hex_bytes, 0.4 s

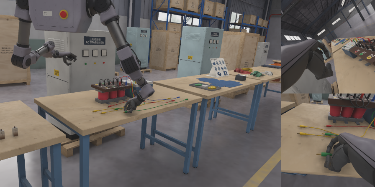R -61 540 1481, -37 87 -32, -50 11 86, 0, tips 15 34 108, 22 55 109, 5 44 66, -12 41 57, -27 39 53. L -534 268 1832, 48 80 36, -59 60 -53, 10, tips 15 -29 108, 22 -64 109, 5 -44 75, -11 -40 66, -27 -37 59. Base. Camera 552, 2 26 97, 100 -7 0

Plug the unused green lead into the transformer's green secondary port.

8637F874A800800800FF38008008008008008008008007F47FF8057F47FE8087F4800800800800800800E51800800800800800800800800800800800800800800800800800800
